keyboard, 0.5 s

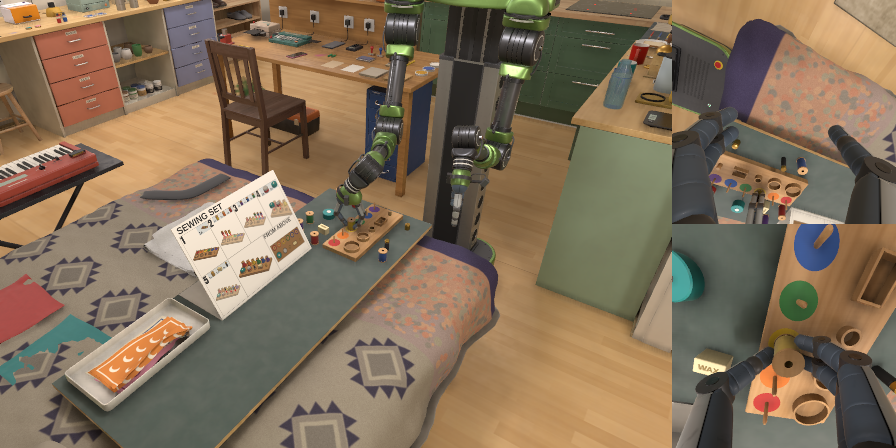R 41 998 1468, 4 100 -1, 97 -4 -25, 19, tips 0 -17 144, 12 20 146, -12 18 145. L 372 865 1332, -1 100 -1, -25 -1 -97, 100, tips 0 59 146, 12 -58 146, -12 -58 146. Base. Camera 1042, -1 56 83, 100 1 0

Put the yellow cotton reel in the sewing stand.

R> a1 r6 x15
